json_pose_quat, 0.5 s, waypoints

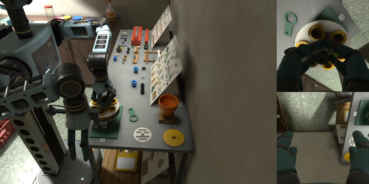R 404 -401 1147, 0 0 -100, 0 100 0, 112, tips 19 -66 131, 19 66 131, -19 66 131, -19 -66 131. L 394 -115 1034, 0 0 -100, -70 -71 0, 0, tips 19 10 127, 19 -5 125, -19 -20 131, -19 19 131. Base. Camera 588 -749 1631, -5 77 -64, 100 6 0
{"right": {"position": [0.404, -0.401, 1.147], "rotation": [0.000, -0.001, -1.000, 0.000], "gripper": 0.112, "thumb": [0.019, -0.066, 0.131], "index": [0.019, 0.066, 0.131], "middle": [-0.019, 0.066, 0.131], "ring": [-0.019, -0.066, 0.131]}, "left": {"position": [0.394, -0.115, 1.034], "rotation": [0.002, -0.925, 0.380, 0.000], "gripper": 0.000, "thumb": [0.019, 0.010, 0.127], "index": [0.019, -0.005, 0.125], "middle": [-0.019, -0.020, 0.131], "ring": [-0.019, 0.019, 0.131]}, "base": [0.000, 0.000, 0.000]}

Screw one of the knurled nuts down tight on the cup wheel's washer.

{"left": {"position": [0.372, -0.119, 1.034], "rotation": [-0.001, -0.513, 0.858, 0.001], "gripper": 0.001, "thumb": [0.019, 0.009, 0.127], "index": [0.019, -0.004, 0.125], "middle": [-0.019, -0.002, 0.124], "ring": [-0.019, 0.002, 0.124]}}
